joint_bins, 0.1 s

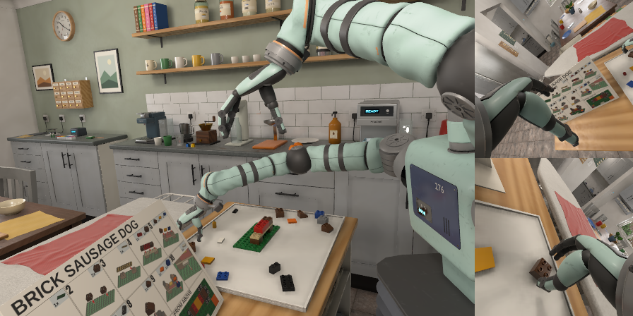R joints 78 51 -72 54 96 -50 24, 703 -300 895, 0 -1 -100, 98 19 0, 46, tips 13 10 104, 20 69 105, 6 69 105. L joints 138 61 -83 92 134 -108 96, 486 107 1300, 0 0 -100, -100 0 0, 81, tips 13 10 103, 18 -89 104, 3 -90 105. Torso joints 234. Base. Camera 494 699 1385, 4 -97 -22, -100 -3 -6

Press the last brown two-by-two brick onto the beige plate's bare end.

127 127 128 127 127 130 127 114 128 128 128 128 128 128 128 128 128 128 128 128 128 128 128 128 255 128 128 128 128 128 128 128 128 128 128 128 128 128
